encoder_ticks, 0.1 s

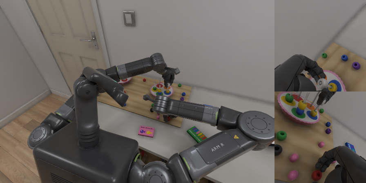R joints 136 53 -106 137 68 -91 105, 471 -204 789, 0 0 -100, 93 -37 0, 29, tips 15 25 124, 23 69 126, 6 69 125, -10 40 66, -22 39 60. L joints 125 -10 -87 51 76 -72 43, 664 -161 874, 0 0 -100, -93 36 0, 20, tips 15 -29 124, 23 -64 126, 6 -63 125, -10 -41 64, -21 -40 57. Torso joints 84. Base. Camera -40 -248 1403, 71 30 -64, 34 -94 -7
3590,2648,842,3607,2824,1009,3241,29,15,25,124,23,69,126,6,69,125,-10,40,66,-22,39,60,3465,1936,1062,2631,2917,1232,2537,20,15,-29,124,23,-64,126,6,-63,125,-10,-41,64,-21,-40,57,84,0,0,2048

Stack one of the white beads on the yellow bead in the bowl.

3586,2649,840,3609,2818,1010,3242,30,15,25,124,23,69,126,6,69,125,-10,40,66,-22,39,60,3443,1944,1052,2654,2898,1245,2556,18,15,-31,124,24,-64,126,6,-63,125,-10,-41,64,-22,-40,58,84,0,0,2048
